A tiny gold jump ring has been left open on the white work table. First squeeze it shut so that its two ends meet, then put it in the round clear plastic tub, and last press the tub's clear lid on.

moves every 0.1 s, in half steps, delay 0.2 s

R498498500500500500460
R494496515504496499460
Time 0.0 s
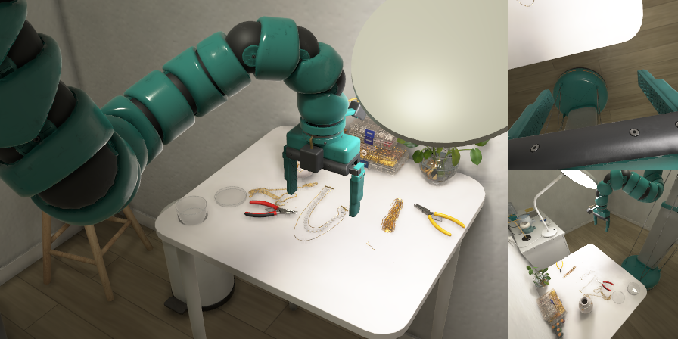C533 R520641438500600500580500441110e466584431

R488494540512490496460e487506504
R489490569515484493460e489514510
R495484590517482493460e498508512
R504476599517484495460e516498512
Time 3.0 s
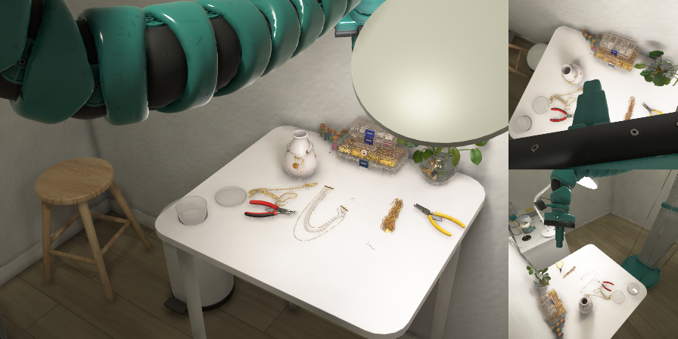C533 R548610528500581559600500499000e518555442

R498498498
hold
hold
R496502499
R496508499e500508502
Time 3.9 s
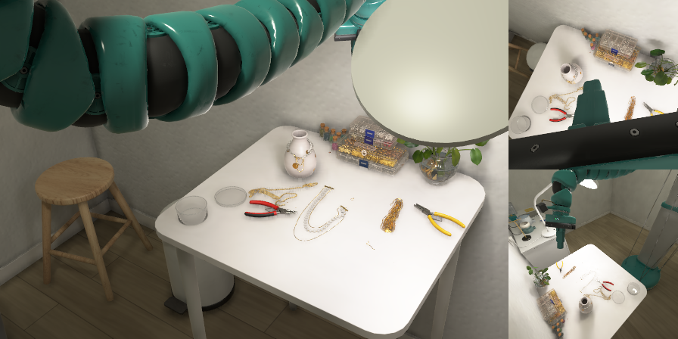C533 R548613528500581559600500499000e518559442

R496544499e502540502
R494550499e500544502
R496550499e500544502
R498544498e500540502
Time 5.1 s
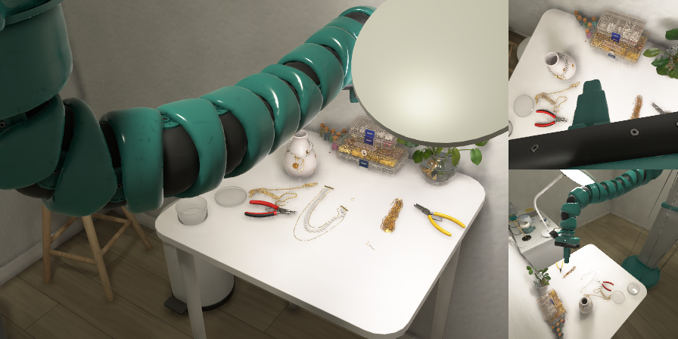C533 R548640528500581559600500499000e518585442

R496538501e500536502
R498540498e500540502
R498536498e500536502
R496532499e502530502
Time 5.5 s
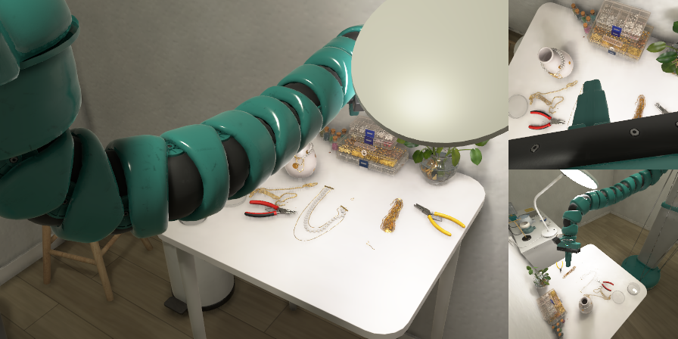C533 R548648528500581559600500499000e518593442

R496534501e502532502
R496540499e502538502
R496538499e500538500
R498540498e502538502
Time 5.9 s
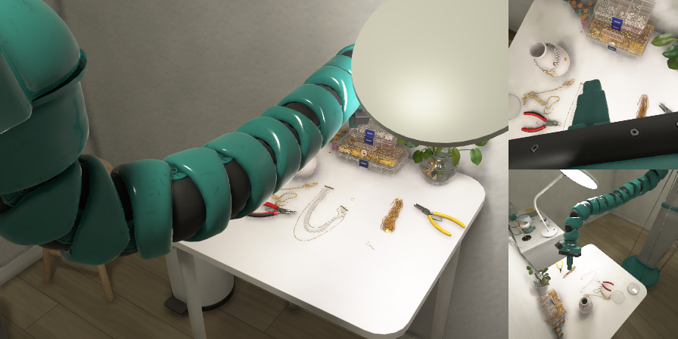C533 R548656528500581559600500499000e518601442

R498540498e502538502
R496542499e500540502
R496534499e500536502
R498530498e502532502
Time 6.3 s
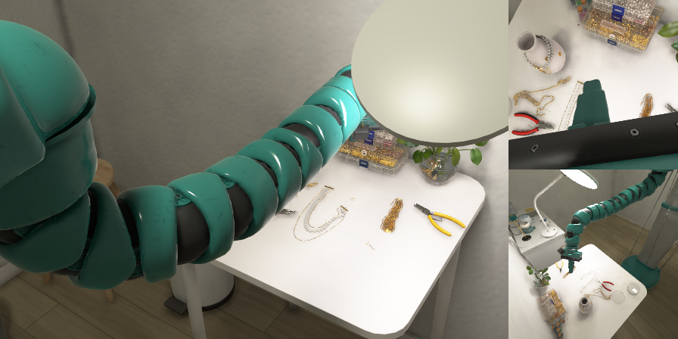C533 R548665528500581559600500499000e518610442

R498534500e502534502
R498542500e502540502
R496546499e500544502
R496536499e500536500
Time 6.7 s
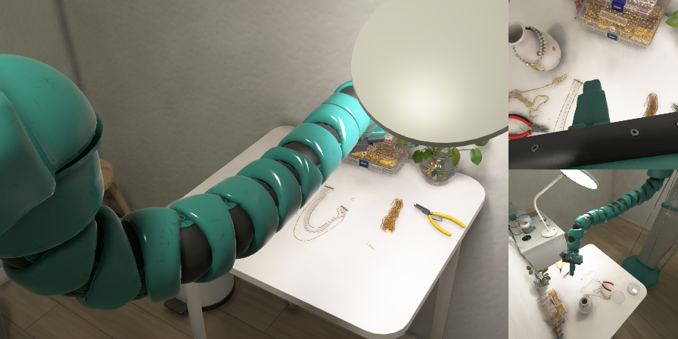C533 R548673528500581559600500499000e518618443

R496538499e500538500
R498540498e502540502
R498542498e502540502
R498540500e500538502
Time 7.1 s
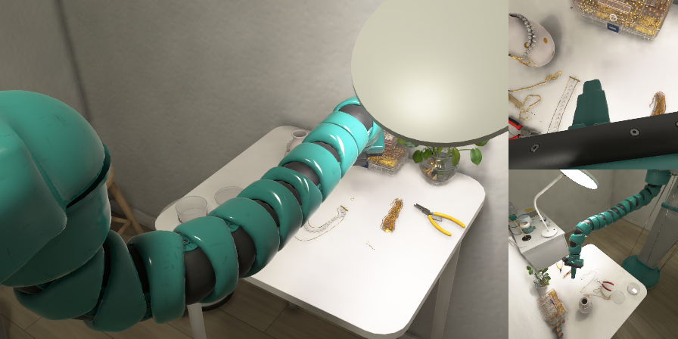C533 R548682528500581559600500499000e518627442

R498540498e502540502
R496538499e500540502
R496532499e500534502
R496524501e502526502
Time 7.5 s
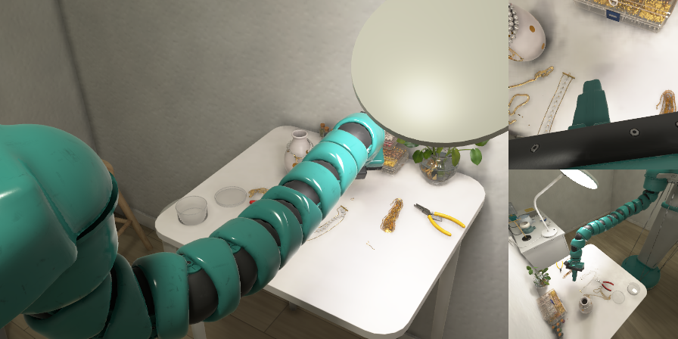C533 R548691528500581559600500499000e518636442

R498516500e502520502
R498508498e502514502
Re502498500
hold
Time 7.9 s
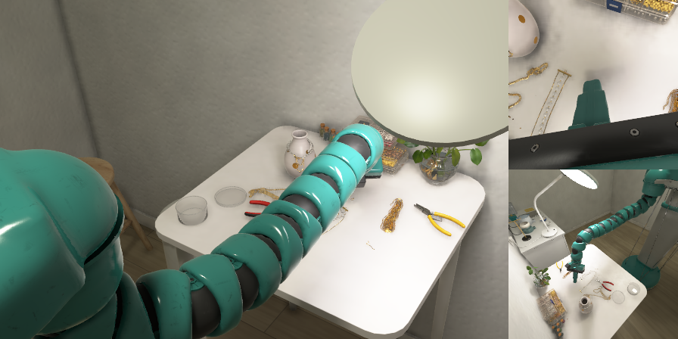C533 R548695528500581559600500499000e518641442

hold
hold
hold
R500514500
R502528502
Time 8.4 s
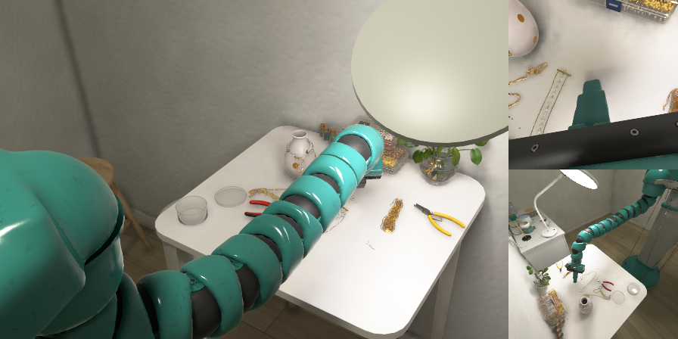C533 R548695528500581559600500499000e518641442

R502534502
R504532501
R504522499500502498500
R498514498
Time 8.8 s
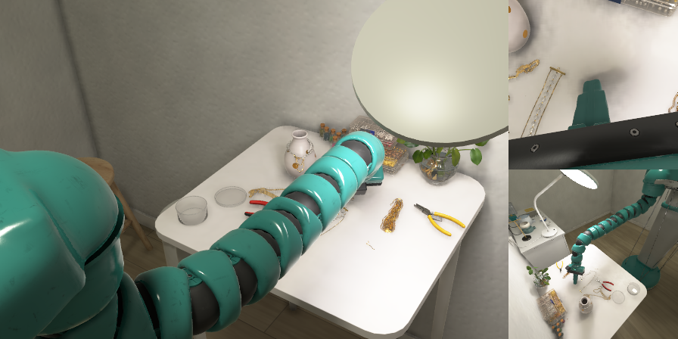C533 R549701528500581559600501499000e518641443

R497506496
R497504492498500498500
R497504480490500500500
R497506468484500501500
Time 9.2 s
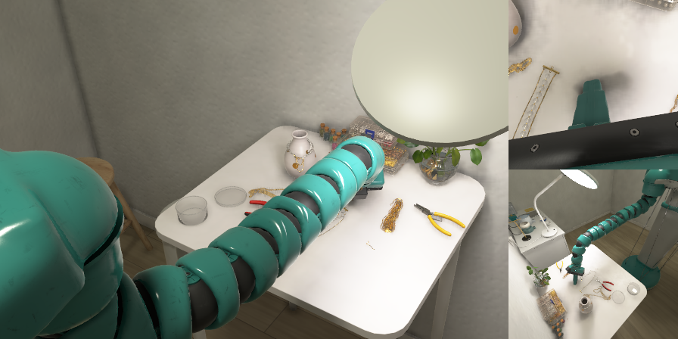C533 R549703528501581559600499499000e518642444

R498506462482500501500
R498506462484500501500
R499506460482500501500
R499506460482500501500
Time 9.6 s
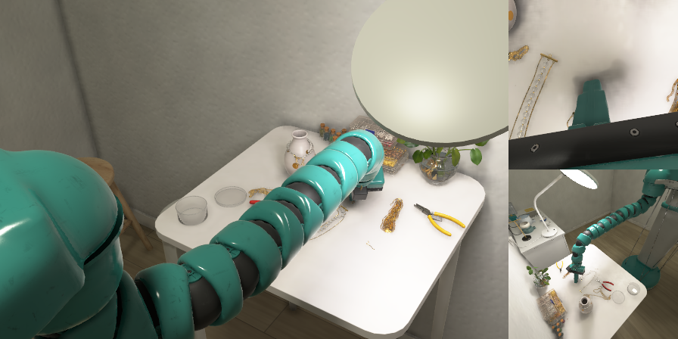C533 R549704523501587550600500499000e519636444

R497506460482500499500
R498506462482500499500
R497506460482500501500
R498506462484500501500
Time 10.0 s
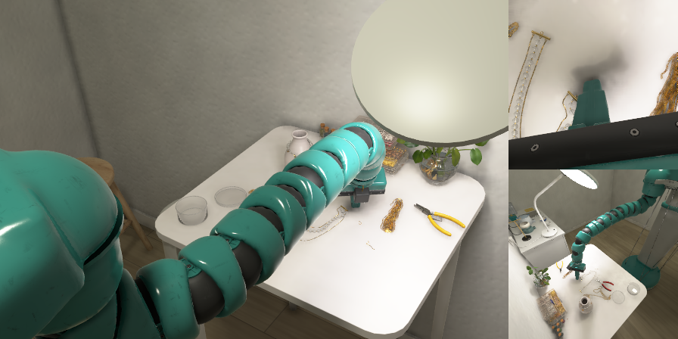C533 R549704516501591540600499499000e520630444

R499506472
hold
hold
hold
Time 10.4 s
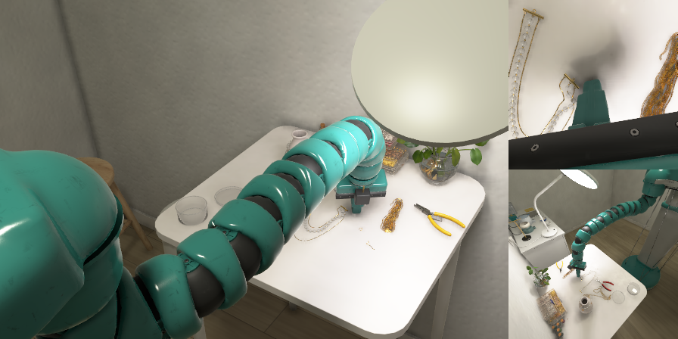C533 R549704511501594533600500499000e519626445

hold
R501500480490500500500
R502498463482500499500
R500500453478500500500
R498502452476500500500
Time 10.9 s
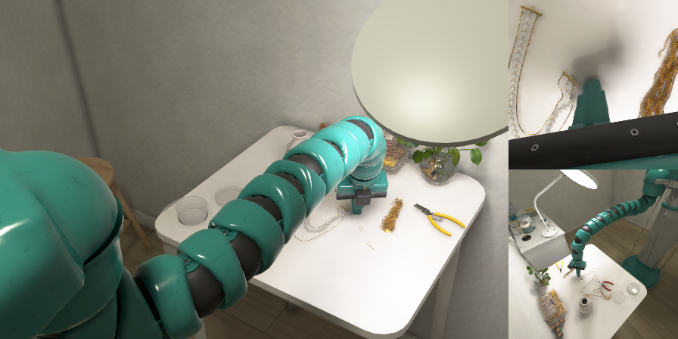C533 R549704510500595531600500499000e519625445

R497502458478500500500
R496504466484500499500
R498504474488500498500
R500504476490500500500
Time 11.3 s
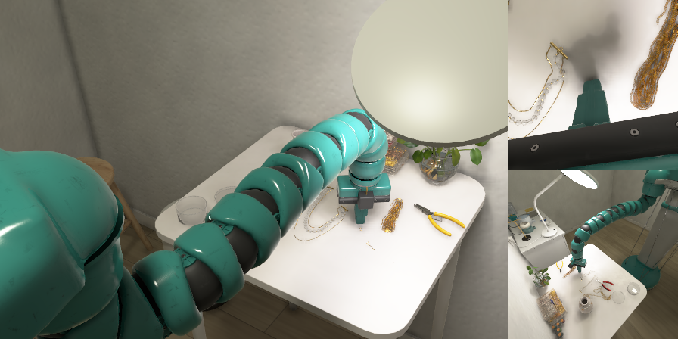C533 R549704500500599515600500499000e518622447

R500504478490500500500
R500504476490500500500
hold
hold
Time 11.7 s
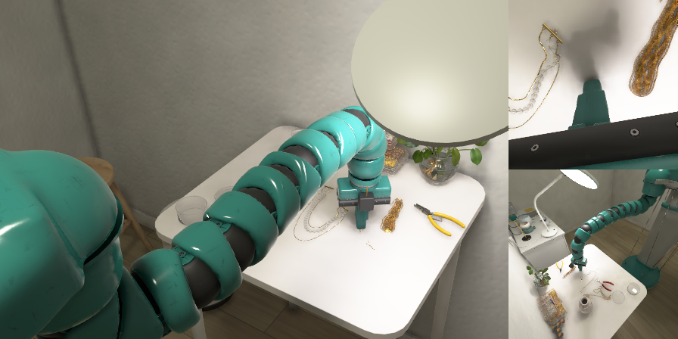C533 R549705496500600508600500499000e518623448

hold
R497490505494500501500
R497480496488500500500
R499484480488500498500e487536508
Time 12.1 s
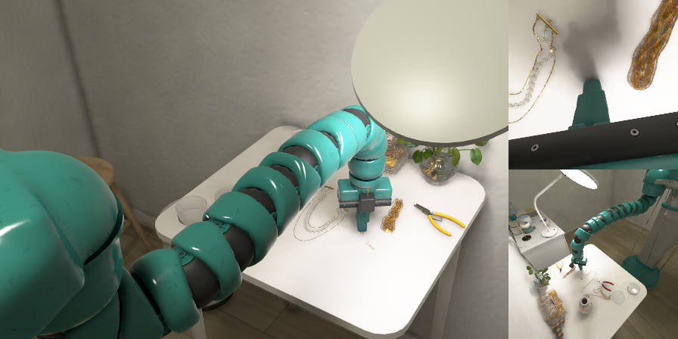C533 R549705495500600505600500499000e517625449

R496488474e506536477
R492500477500500500500e511528468
R489504492e508500485
R492510499e506486497
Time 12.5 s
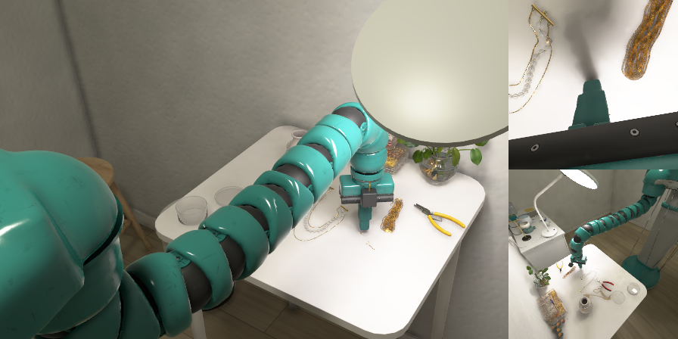C533 R549702492500600500600500499000e516632447

R497514496e510484500
R503518493e508488501
R501520496e507494503
R497522496e503502506
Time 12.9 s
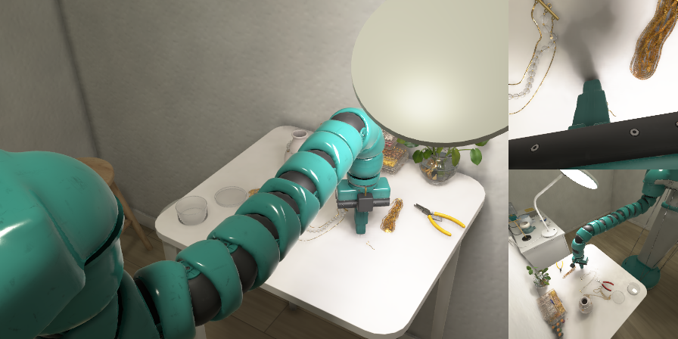C533 R548704492500600500600500499000e517630446

hold
hold
hold
R499502496
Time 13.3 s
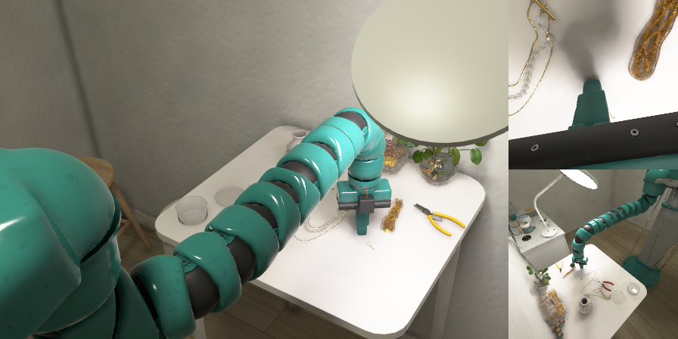C533 R548705492500600501600500499000e518628447

R499488496498500500520
R498482498
R496482499
R496490499
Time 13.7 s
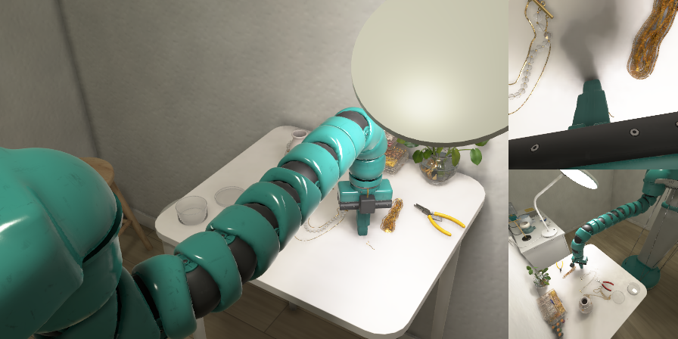C533 R549704491500600500600500499000e518626447

hold
hold
hold
R498506498
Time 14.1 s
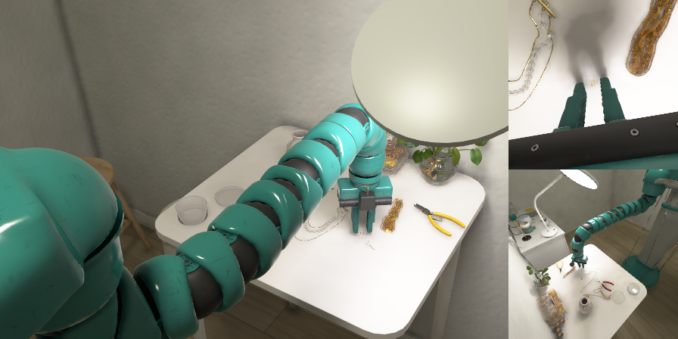C533 R549702491500600500600500499020e518626446

R497514496
R498516498
R498510498
R498504498
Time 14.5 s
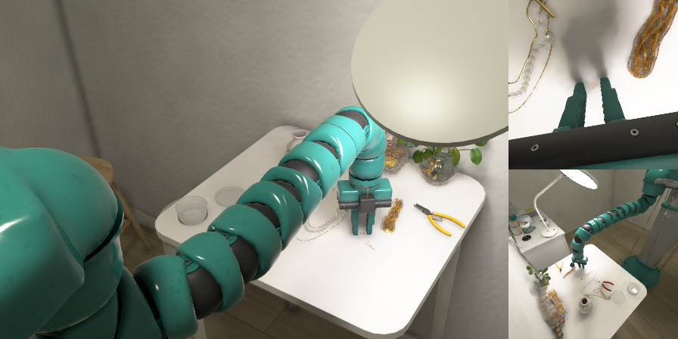C533 R549705491500600500600500499020e518627447

R498506498500500500495
hold
hold
hold
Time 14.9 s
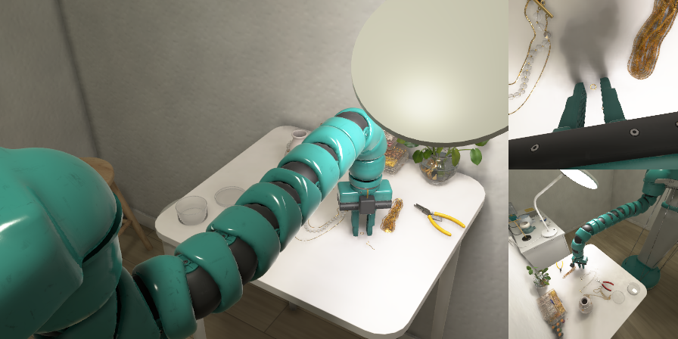C533 R549705491500600500600500499020e518628447

R496506499500500500496
hold
R498506498500500500497
hold
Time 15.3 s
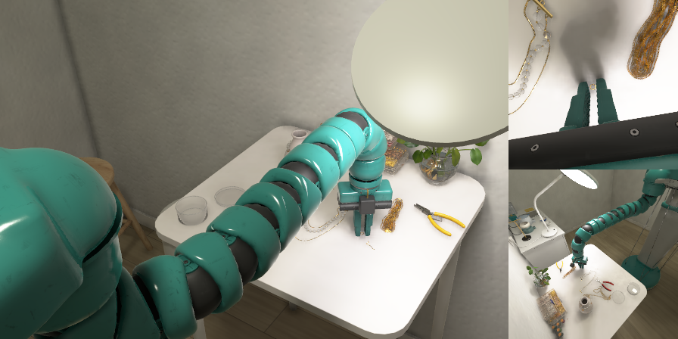C533 R549705491500600500600500499011e518628447

R498506498500500500497
hold
R496500499
R496494499
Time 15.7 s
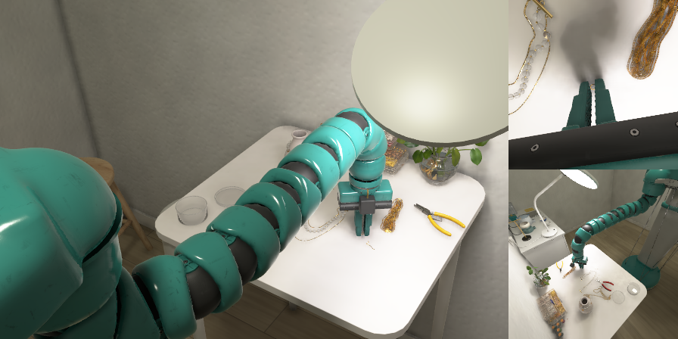C533 R549705491500600500600500499007e518628447

R496484499
R498476498
R498478498
hold
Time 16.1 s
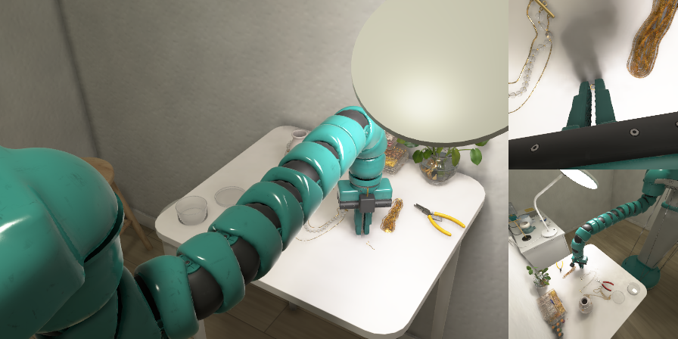C533 R549703491500600500600500499007e518626446

hold
hold
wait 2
R498496500
hold
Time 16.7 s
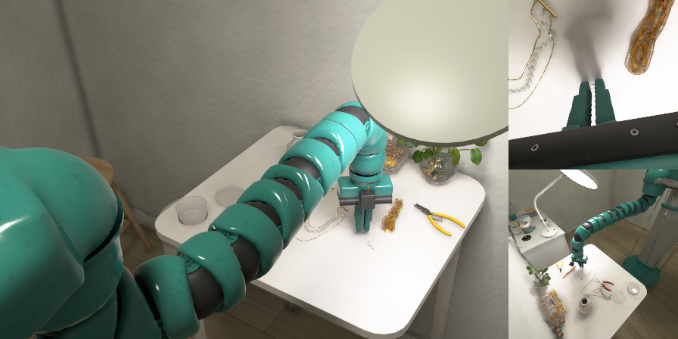C533 R549701491500600500600500499007e518625446

hold
R496498499
hold
hold
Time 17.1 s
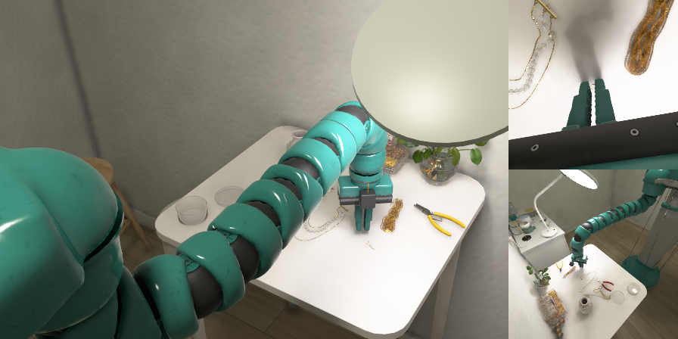C533 R549701491500600500600500499007e518625446

R498494498
R498482498e500484502
R498466498e502468502
R498452498e500460502
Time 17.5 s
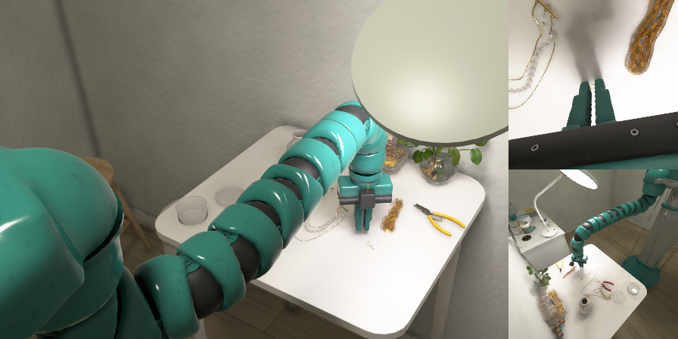C533 R549700491500600500600500499007e518623446

R496446499e500456502
R496448499e500454502
R498452498e502456502
R498452498e502458502
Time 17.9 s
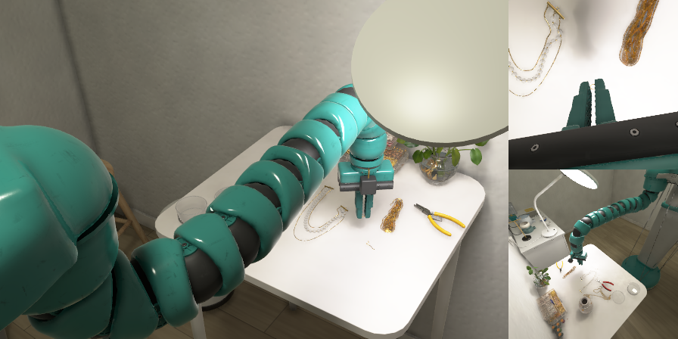C533 R549689491500600500600500499007e518613446

R496454499e500460502
R496452499e500458502
R496454499e500460502
R498462498
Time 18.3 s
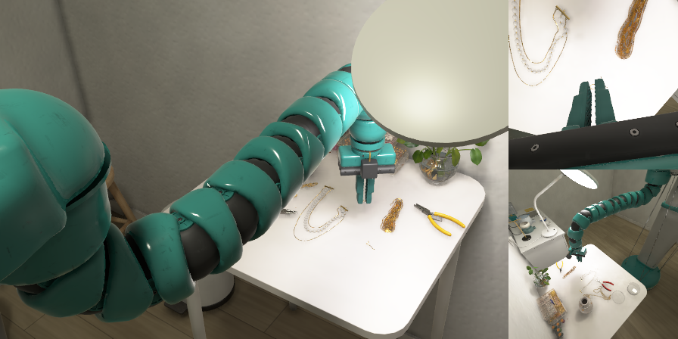C533 R549680491500600500600500499007e518603446

R498478498
hold
hold
hold
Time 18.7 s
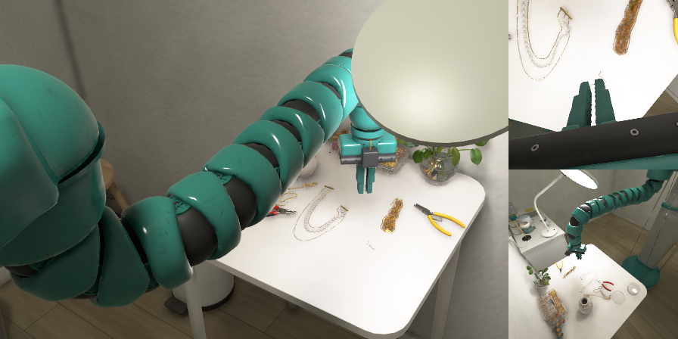C533 R549675491500600500600500499007e518599446

R470500505500506500500
R443504509500512500500e479498497
R415506516500514500500e464502500
R400508521502514500500e452506502
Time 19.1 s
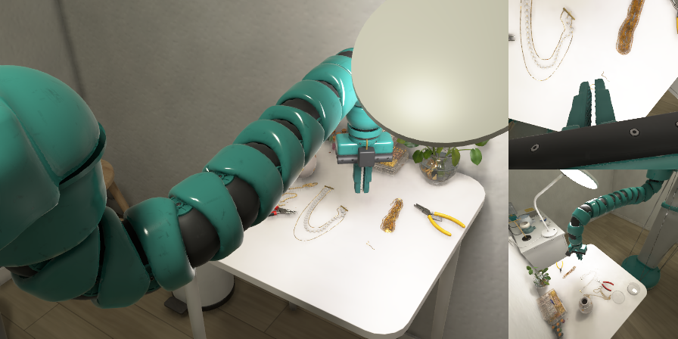C533 R544676492500600500600500495007e516598446

R392514522500512500500e450520504
R396512519500512500500
R394508524500514502500
R394512522500514502500
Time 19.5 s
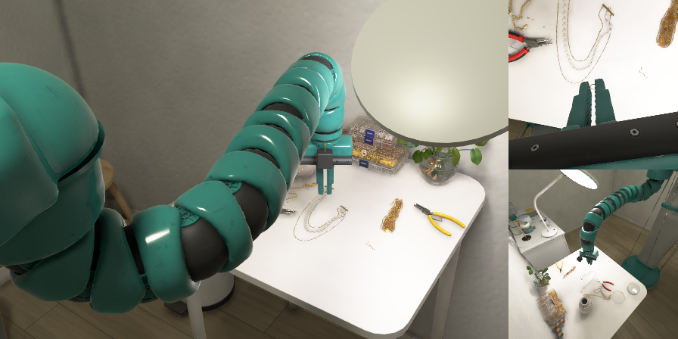C533 R526678497501600500599499487007e508600446

R394512524500514500500
R394512524500514500500
R392512522500514500500
R394514522500514500500
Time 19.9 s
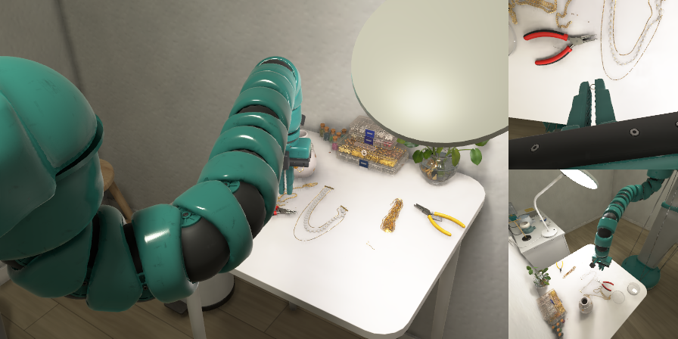C533 R504681502501600500597499476007e496602449

R392514522500512500500
R392514524500512502500
R392516524502514502500
R394518524502514500500
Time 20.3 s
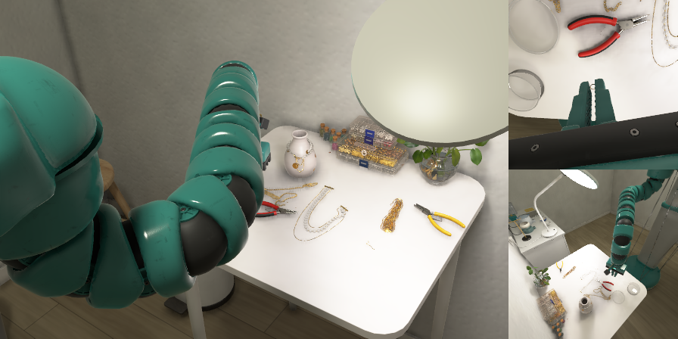C533 R479685508500600499594500466007e480604455

R394520524500514500500
R396520523500512500500
R414524518500508500500
R435524513
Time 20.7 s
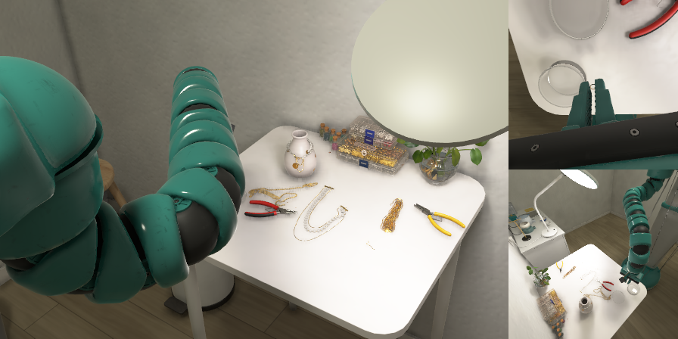C533 R460689513500600500591500458007e469606460

R466516506
hold
R498498498502500500500
hold
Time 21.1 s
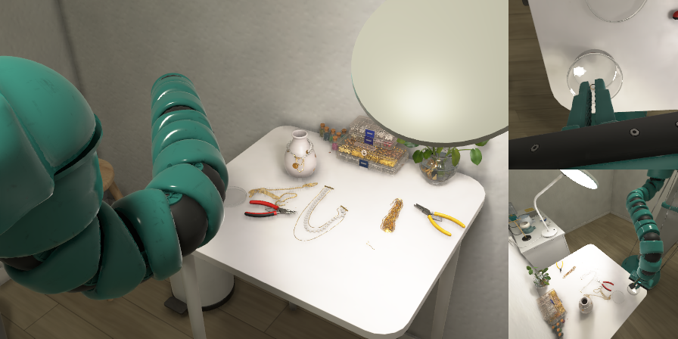C533 R449693515500600499590500455007e459609464

hold
R500516500
R500534498
R497544496
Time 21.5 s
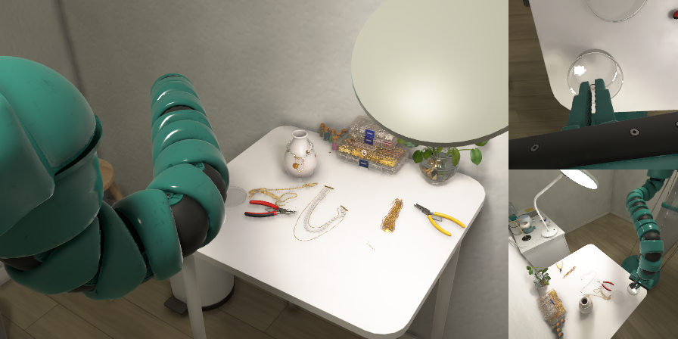C533 R450694515500600500589500455007e459610464

R500540498
R502530498
R502520498500500498507
R498508498
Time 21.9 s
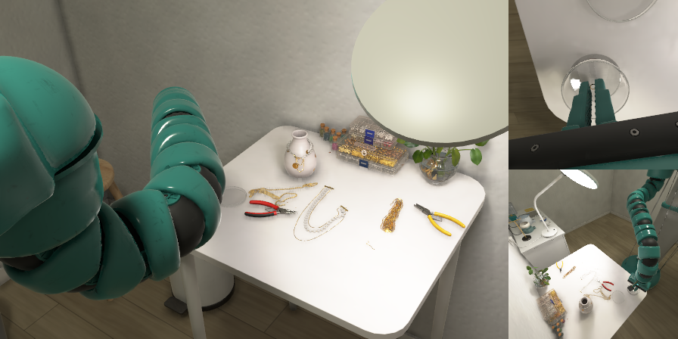C533 R450702515500600500589500455007e459615465

hold
hold
hold
hold
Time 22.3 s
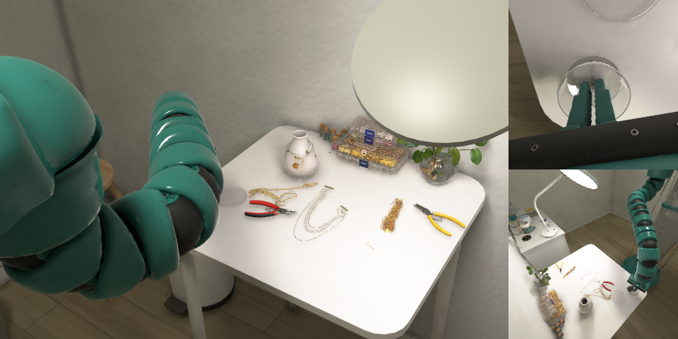C533 R450704515501600500590499456014e458615466

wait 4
R500500500
hold
hold
hold
R498458498
R500422500502502500500
R509426507507512493500
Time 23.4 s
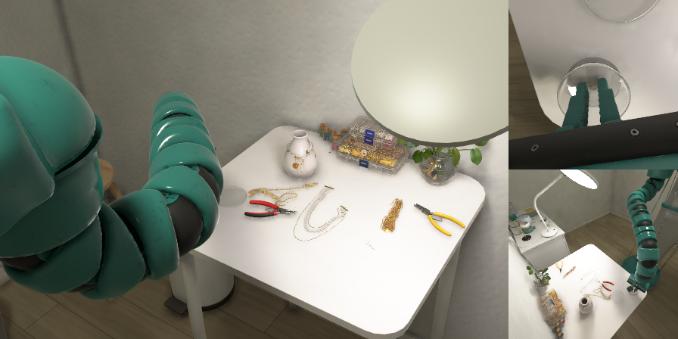C533 R450704515501600500590499456014e458615466

R518458511512524488540
R530476523515530483540
R542480534517532481540
R547486541517532483540e490494516
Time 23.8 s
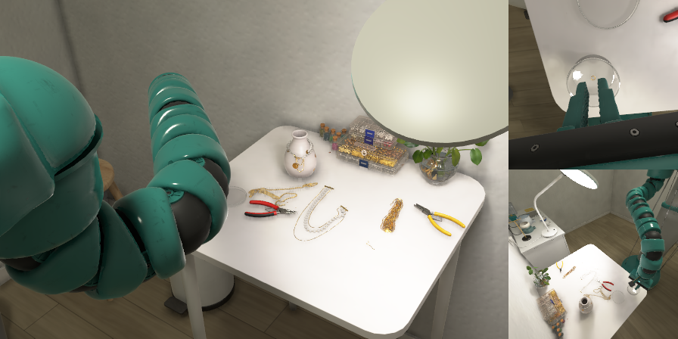C533 R452691517505600505585498448014e459606463

R551494540517532483540e492504515
R551504538517530481540e487506518
R551510536517530481540e487520520
R544522533517530481540e483532521
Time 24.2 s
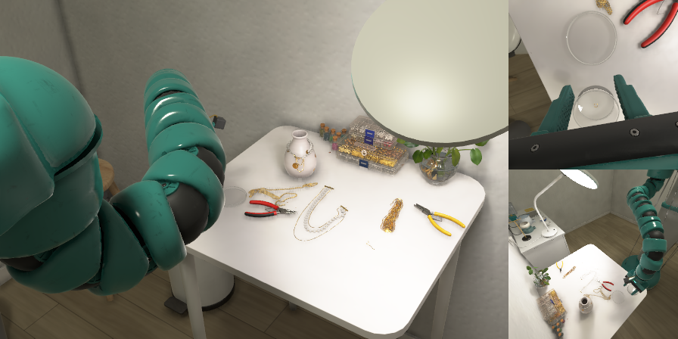C533 R462689524520597514571496429054e457604465

R539534528519532481524
R527534518519532481500
R516526510517528483500
R505514503512518488500
